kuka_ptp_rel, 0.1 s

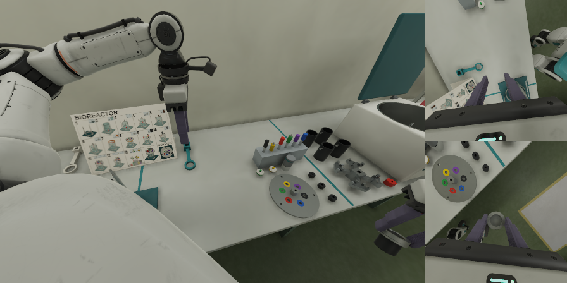R joints 105 45 -113 90 100 -78 42, 507 -268 946, 0 -1 -100, 0 -100 1, 50. L joints 119 71 -99 117 107 -102 -1, 370 328 1078, -1 0 -100, -74 -68 0, 48. Torso joints 388. Base. Head 36 42. Camera 138 49 1364, 60 44 -67, 59 -81 0

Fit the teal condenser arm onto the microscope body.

R: PTP_REL {A1 -0.09, A2 -0.16, A3 0.02, A4 -0.17, A5 0.02, A6 0.03, A7 -0.01}
R: GRIP(41.0)
L: PTP_REL {A1 -0.02, A2 0.10, A3 0.00, A4 -0.02, A5 -0.03, A6 -0.04, A7 -0.11}
SET_base({forward 0.0, left 0.1, turn_left -0.39})
